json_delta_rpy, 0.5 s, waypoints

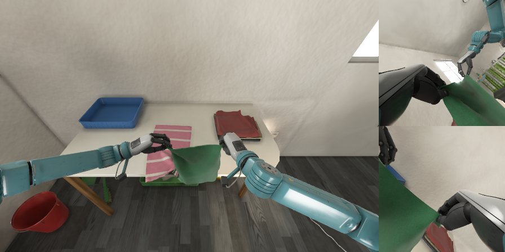R 481 -136 272, 57 10 -82, 80 14 58, 0, tips 15 47 121, 21 55 126, 6 54 124. L 482 87 271, 30 -81 -51, -16 48 -86, 0, tips 17 -45 122, 22 -54 125, 5 -51 123. Base. Head 0 42. Camera 113 0 710, 74 0 -67, 0 -100 0

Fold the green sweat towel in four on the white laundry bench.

{"right": {"position": {"x": 6.0, "y": -3.1, "z": -2.7}, "rotation": {"roll": 0.0, "pitch": 0.8, "yaw": 0.1}, "thumb": {"thumb_x": 5.5, "thumb_y": 28.9, "thumb_z": -17.7}, "index": {"index_x": -2.2, "index_y": -25.2, "index_z": -13.7}, "middle": {"middle_x": -0.7, "middle_y": -10.1, "middle_z": -5.7}}, "left": {"position": {"x": 7.2, "y": -0.7, "z": -2.2}, "rotation": {"roll": 3.4, "pitch": 3.5, "yaw": -1.9}, "thumb": {"thumb_x": 3.0, "thumb_y": -30.9, "thumb_z": -18.1}, "index": {"index_x": -3.7, "index_y": 24.9, "index_z": -13.3}, "middle": {"middle_x": -0.3, "middle_y": 9.0, "middle_z": -5.0}}, "base": {"forward": -0.1, "left": 0.0, "turn_left": 0.0}}
